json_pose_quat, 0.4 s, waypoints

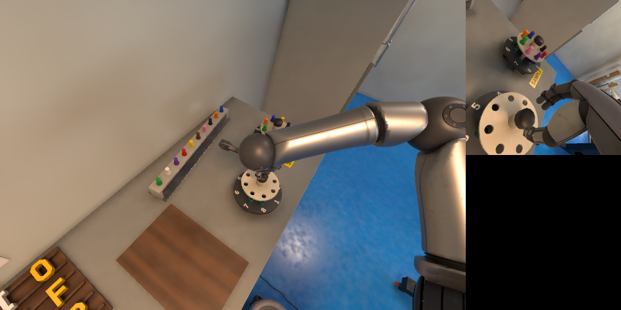R 435 -305 153, 0 0 -100, -15 -99 0, 38, tips 11 14 104, 20 64 105, 5 64 105, -8 35 51. Base. Camera 354 31 630, 30 -54 -79, -82 -57 8
{"arm": {"position": [0.435, -0.305, 0.153], "rotation": [0.001, -0.997, 0.077, -0.001], "gripper": 0.038, "thumb": [0.011, 0.014, 0.104], "index": [0.020, 0.064, 0.105], "middle": [0.005, 0.064, 0.105], "ring": [-0.008, 0.035, 0.051]}, "base": [0.000, 0.000, 0.000]}

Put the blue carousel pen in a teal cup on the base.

{"arm": {"position": [0.435, -0.305, 0.174], "rotation": [0.002, -1.000, -0.016, 0.001], "gripper": 0.037, "thumb": [0.012, 0.014, 0.104], "ring": [-0.008, 0.034, 0.055]}}
